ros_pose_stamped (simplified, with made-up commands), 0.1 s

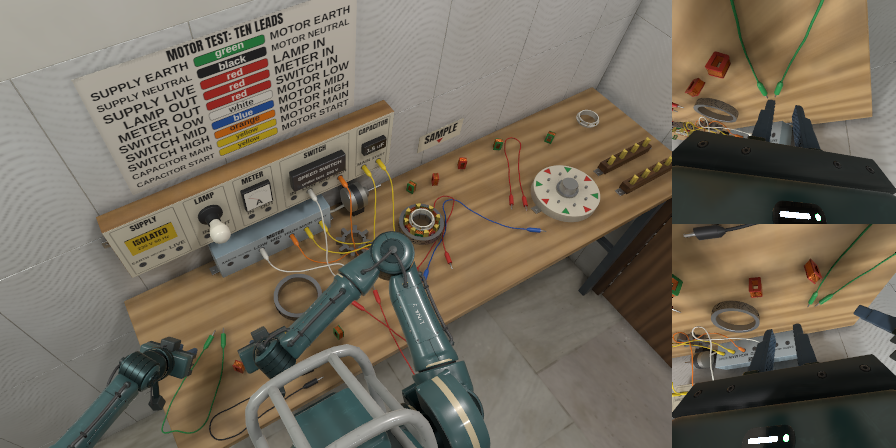R 407 10 151, 58 -1 -82, -1 100 -2, 26. L 495 171 94, 38 -38 -84, 72 70 0, 26. Base. Camera -76 72 1288, 50 -27 -83, -48 -88 -1
right_pose: {position: {x: 0.4069, y: 0.0097, z: 0.1508}, orientation: {x: -0.008, y: 0.953, z: -0.006, w: 0.304}}
right_gripper: {position: 0.0260}
left_pose: {position: {x: 0.4952, y: 0.1709, z: 0.0939}, orientation: {x: 0.373, y: 0.884, z: -0.107, w: 0.259}}
left_gripper: {position: 0.0256}
base: {forward: 0.0000, left: 0.0000, turn_left: 0.000}

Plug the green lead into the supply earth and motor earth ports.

right_pose: {position: {x: 0.4062, y: 0.0249, z: 0.1458}, orientation: {x: -0.008, y: 0.953, z: -0.004, w: 0.304}}
left_pose: {position: {x: 0.5163, y: 0.1475, z: 0.0617}, orientation: {x: 0.417, y: 0.859, z: -0.127, w: 0.269}}
base: {forward: 0.0000, left: -0.0001, turn_left: 0.000}
